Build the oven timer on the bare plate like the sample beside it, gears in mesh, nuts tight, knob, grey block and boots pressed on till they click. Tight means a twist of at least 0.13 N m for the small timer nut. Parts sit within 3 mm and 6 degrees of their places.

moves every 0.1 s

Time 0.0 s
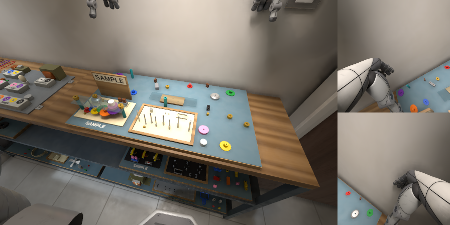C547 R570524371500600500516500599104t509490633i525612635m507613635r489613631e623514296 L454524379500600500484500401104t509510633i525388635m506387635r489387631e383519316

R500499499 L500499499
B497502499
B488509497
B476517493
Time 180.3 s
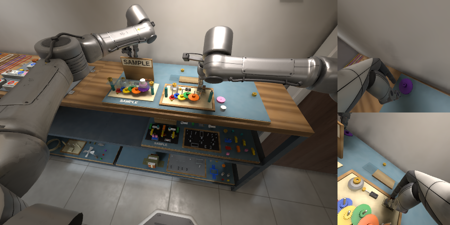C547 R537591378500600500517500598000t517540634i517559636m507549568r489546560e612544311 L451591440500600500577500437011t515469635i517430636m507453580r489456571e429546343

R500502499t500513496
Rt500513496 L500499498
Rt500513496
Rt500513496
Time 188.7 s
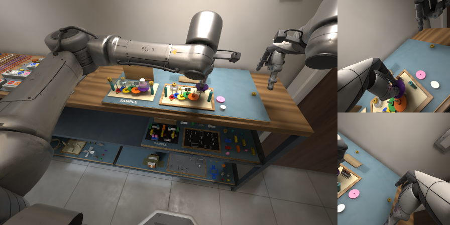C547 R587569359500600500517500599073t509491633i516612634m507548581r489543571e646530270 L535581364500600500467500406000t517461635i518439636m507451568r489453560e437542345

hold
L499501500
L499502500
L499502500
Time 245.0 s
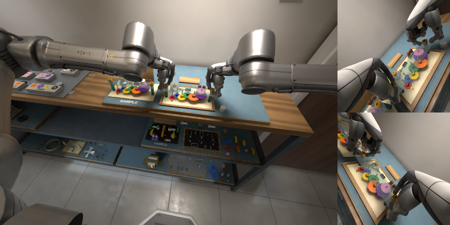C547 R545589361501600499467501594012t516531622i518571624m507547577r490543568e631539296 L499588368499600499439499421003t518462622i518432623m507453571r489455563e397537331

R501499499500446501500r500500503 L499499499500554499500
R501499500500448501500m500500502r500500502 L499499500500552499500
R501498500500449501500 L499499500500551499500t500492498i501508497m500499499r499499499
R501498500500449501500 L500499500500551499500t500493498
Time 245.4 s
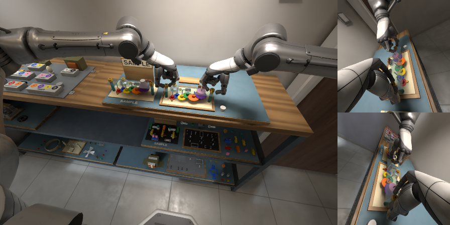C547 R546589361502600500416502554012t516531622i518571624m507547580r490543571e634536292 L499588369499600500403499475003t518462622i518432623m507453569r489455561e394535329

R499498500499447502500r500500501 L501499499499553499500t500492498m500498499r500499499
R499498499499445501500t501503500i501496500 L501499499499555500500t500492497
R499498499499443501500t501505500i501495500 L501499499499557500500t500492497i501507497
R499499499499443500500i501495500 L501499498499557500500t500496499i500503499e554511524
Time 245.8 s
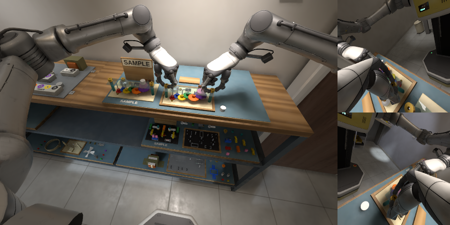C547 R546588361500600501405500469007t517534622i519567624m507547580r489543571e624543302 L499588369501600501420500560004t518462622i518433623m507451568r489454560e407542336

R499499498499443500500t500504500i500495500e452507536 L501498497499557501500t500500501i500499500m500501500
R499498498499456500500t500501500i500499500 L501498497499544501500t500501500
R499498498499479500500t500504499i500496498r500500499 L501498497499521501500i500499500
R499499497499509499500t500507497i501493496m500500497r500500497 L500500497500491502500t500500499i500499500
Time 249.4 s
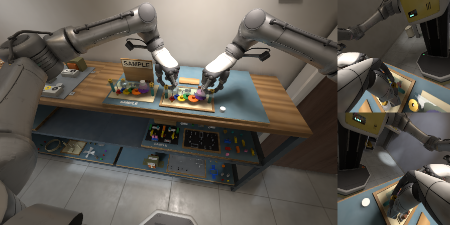C547 R545590361501600499404501474004t517535622i519564623m507547577r490543569e620546305 L499589368499600500417499555009t517466622i518429623m507453571r489455563e411544338

R500499499501557501500t501511497i501492496m500500497r500500497e536487467 L498500498500444499500t500501500e456488478
R500498499501556501500t501510497m500500497r500500497 L498500499501445499500i500501500
R500498499501554501500t501510497m500500497r500500497 L499500499501446499500t500502500m500500503r500501503
R500498499501551501500t501509497m500500497r500500497 L500499498501448499500t500503500m500500506r500501505
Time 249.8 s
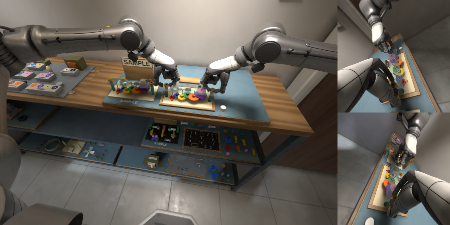C547 R546588361501600499414502551003t517536622i519565623m507547573r490543566e633537293 L499588369499600500402499480010t517467622i518430623m507453573r489456565e396536330

R500499499501550501500t501509497m500500497r500501497e506503493 L501499497500449499500t500498500i499500500m500500508r500501508e492501495
R500499499502552500500t501508497m500500497r500501497 L500499498501448499500t501496501
R500499499502554500500t500506498i501493497 L501500499501446499500r500500503
R500499499501556500500t500501499i500498499m500500501r500499501 L501500499501444500500t501496500
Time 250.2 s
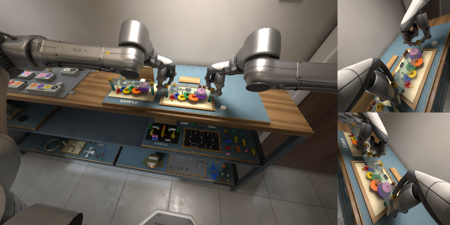C547 R546588361500600499473501596003t517537622i518566624m507547570r490544562e633539293 L499588369500600498443499418007t517464622i518429623m507453580r489457571e395537329

R500498499501552500500t500499500i500499500m500500502r500499502 L501499499501448500500t500498500
R500498499502532499500i500500499 L501498499502468501500t500497499i500504499r500500499
R500498498501506499500t500499500i500500499 L500498499501493501500t500494498i501507498m500500497r500500497
R500499498500476499500t500499500i500501500 L500499499500523501500t501491497i502509497r500500497
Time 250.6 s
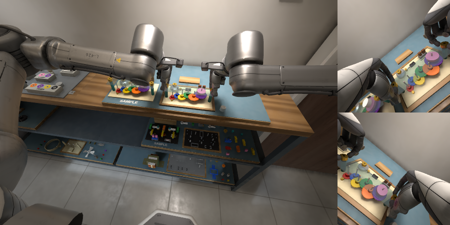C547 R545588361500600500504500600006t517535622i518568624m507547572r490543564e626540300 L499588368500600499472499404004t517463622i518432623m507453578r489457569e403538334

R500500498500455500500t500496500i500502500 L500499499500545501500t501491497m500500496r500500497e473499485
R501499498500446500500i499503500 L500499499501554500500t501491497m500500497r500500497
R502498499500445501500 L500499499500555499500t501491497i501508497m500500497r500500497
R501498500500447501500i500501500m500500501r500500501 L500499499500553499500t501492497m500500497r500500497
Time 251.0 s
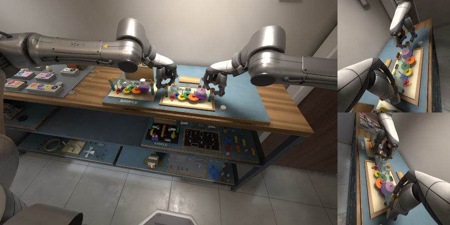C547 R546588361501600499434501575011t517532622i518571624m507547572r490543564e635539292 L499588369499600499413499450003t518462622i518432623m507453574r489456566e394536329

R501498501500450501500t500499500m500500503r500500503 L500499500500550499500t501492497m500500497r500499497
R500499501500449501500m500500505r500500505 L500499499500551499500
R500498500500446502500m500500507r500500506 L501498498499553500500t500492497m500500497r500499497
R499498499499445502500t500504500i500496500 L501499498499555500500
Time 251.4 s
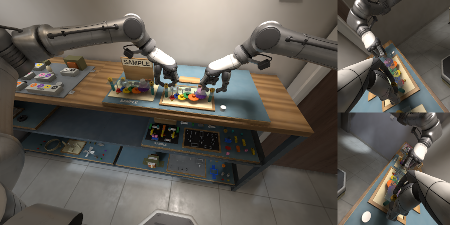C547 R546588361501600500400501509011t516531622i518571624m507546579r490543570e631540296 L499588369500600500403500523003t518462622i518433623m507453570r489455562e398538332

R499498498499443501500t501505500i501495500e463513536 L501499498499557500500t500492498m500499498r500499498
R499498498500442500500i501495500 L500499497500558501500t500496499i500503499m500499500r500499500
R499497498500442500500t500502500i500495500 L500498497500558501500t500499500i500499500m500500502r500500502e558507521
R498498498499457500500i500499500 L500498497500543501500t500500499r500501502
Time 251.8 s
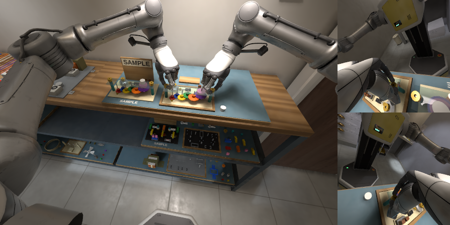C547 R546589361499600501425500434006t517534623i518566624m507547580r490543571e616545309 L499588368502600500449501586005t517464623i518432623m507453571r489455562e417544340

R498498498499479500500t500504499i500496498m500500499r500500499 L500499498500521502500t500500499i500499500m500501501r500501501
R499499498t501508497i501493496m500500497r500500497 Lt500500499i500499500
R499499498500499499500t501510497i501492496m500500496 Lt500501500i500498500
Rt501510497m500500496r500500497 Lt500501500i500498500
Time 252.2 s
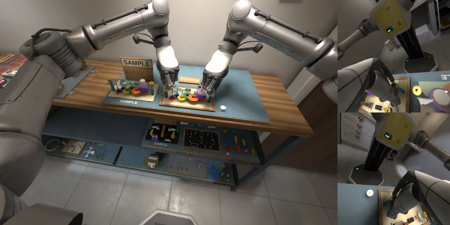C547 R545589361500600500432500427005t517535622i519564623m507547577r490543569e611545312 L499588368501600500458500591008t517466622i518430623m507453571r489455563e423544342

Rt501510497m500500497r500500497 Li500499500
Rt501510497m500500497r500500497 Li500501500
Rt501510497m500500497r500500497 Li500501500
hold
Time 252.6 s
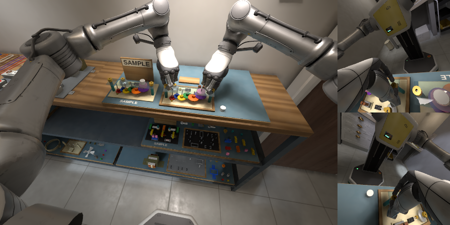C547 R545589361500600500431500427004t517535622i519564623m507547573r490543565e610545312 L499588368500600500458500591008t517466622i518431623m507453571r489455563e423544342

Rt501510497m500500497r500501497 L498500498
hold
Rt501510497m500500497r500501497
hold
Rt501510497m500501498r499501498
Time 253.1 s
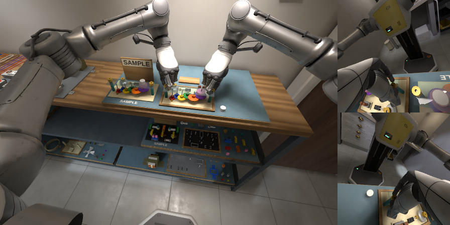C547 R545589361500600500431500427004t517535622i519564623m507547569r490545561e610545312 L499588368500600500458500591008t517466622i518431623m507453571r489455563e422544342

R499498499500505500500 L500499499500495500500
R499498499500525500500 L500499499500474500500e478498493
R499499499500546500500 L499499499500454500500
R500498498501556500500t501509497i501494498m500501499r500501500e541491469 L499498498500445500500
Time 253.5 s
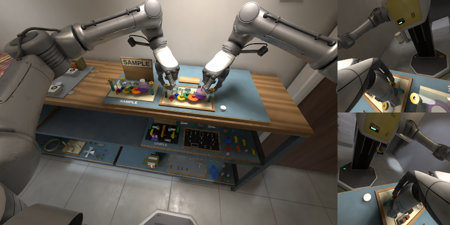C547 R545589361501600500411500454004t517536622i519565623m507548568r489545560e618544307 L499588368499600500430499571008t517466622i518431623m507453571r489455563e414542339

R500499499501557500500t500509497i501493497 L499498498501443499500t500501500m500500502r500500502
R500499499501556501500t500509497 L499499499501444499500t500503500i500499500m500500504r500501504e459483478
R500499499501555501500t500509497 L499500500501445499500m500500505r500501505
R500499499501552501500t500509497 L500499499501448498500m500500505r500501504
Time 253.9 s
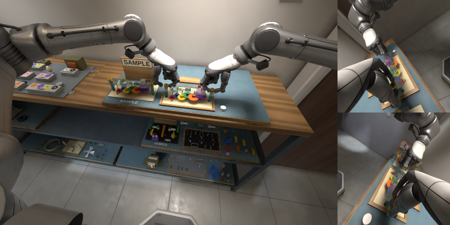C547 R546589361501600499403502524004t517536622i519565623m507549567r489546560e632537294 L498588369498600500400498508010t517468622i518430623m507453574r489456566e397535331

R500499499501550501500 L501499497501450498500t500499500i500500501m500500505r500500505
R500499499501551501500t500508497i501492497e503508498 L501499498501449499500t501496500i500503501e495506498
R500499499502553500500t500507497 L501499498501447499500t501495500i499500500
R500499500502555500500t500504499i501496499 L501499499502445499500t501495500
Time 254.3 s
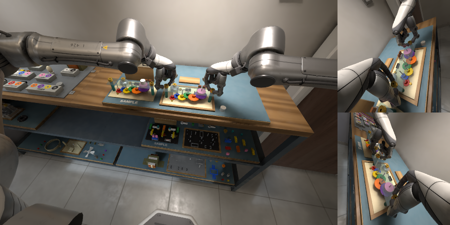C547 R545589361500600499453501588003t518537622i518565623m507549567r489546560e634538292 L498588369499600498428498430008t517466622i518430624m507454580r489456571e394535329

R501499500501557499500t500499500i500499500 L501499499502444500500t501495500
R501498499501543499500i500501500 L502498499502458500500t501495500i500499500
R501499499501521499500t500499500 L502498499501480500500t500498499i500503499r500500499
R501499498500491499500t500499500i500501499e504499495 L501498499500509501500t500495498i501507498m500500497r500500497e495498498
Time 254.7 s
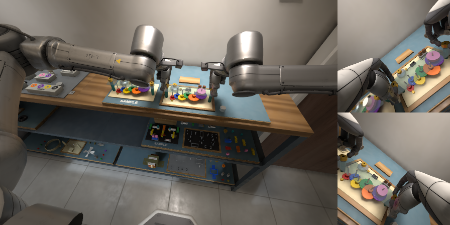C547 R545589361499600500510500599006t517536622i518567624m507549567r489546560e626539300 L499588368501600499478500402005t517463623i518429623m507453580r489456571e403537334

R501499498500464499500t500498500i500501499 L501499498500536501500t501492497i502509497m500500496
R501499498500449500500t499497500i499503500 L500499498501551500500t500492497r500500497
R501499499500445501500i499503500e518495479 L500498499500555499500t500492497i501508497m500500497r500500497
R501499500501446501500 L500498500500554499500t500492497m500500497r500500497
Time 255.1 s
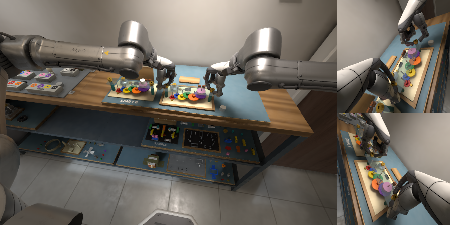C547 R545589361501600499450502586010t517533622i518570623m507549567r489546560e634538292 L498588368499600499425498434003t518461622i518432623m507453575r489456567e394536329

R501498500501448501500t500499500m500500501 L500498500500552499500t500493498m500500497r500500497
R500498500500449501500t500499500i500499500m500499503r500499503e493505509 L500498499500550499500t500493498m500500497r500499497
R499498500500447501500i500499500m500499504e486522519 L501498499500552499500
R499499500499446501500t500502500m500499512r501497511 L501499498500554500500t500492497m500500497r500499497
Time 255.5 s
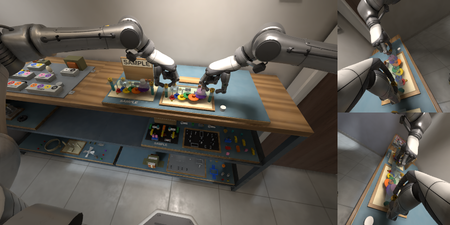C547 R546588361501600500404501529011t517532622i518570623m507548570r489546562e632539295 L498588369499600500400499503003t518461622i518432623m507453572r489455564e397536331

R499498499499444501500t501504500i501496500 L501498498499556500500
R499498498499442501500t501504500 L500498497499557500500t500494498i501506498e548515523
R499498498499442501500t501504500i501496500 L500499497500557500500t500498500i500502500m500500501r500500501
R498498498499447500500t500499500i500496500 L500498497500552501500t500501500i500499500m500500502r500500502
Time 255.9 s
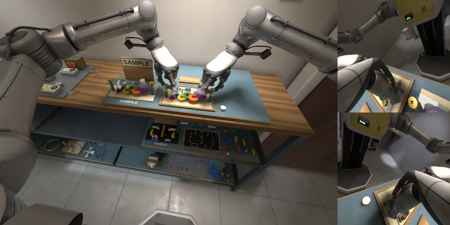C547 R546589361500600500413500450006t517535622i519567624m507547580r490543572e618546307 L498588368501600500434500575003t518462622i518432623m507453570r489455562e414542339

R498498498500467500500t500501500i499500500 L500498497500532502500
R498498499500493500500t500505499i500497499m500500499r500500499 L500499498500507502500i500498500
R499499498500523499500t501509497i501494497m500500496r500500497e515497491 L500499498500477502500t500500499i500498500e484495495
R500499498500545499500t501509497 L500499498501455501500t500502499i500497500
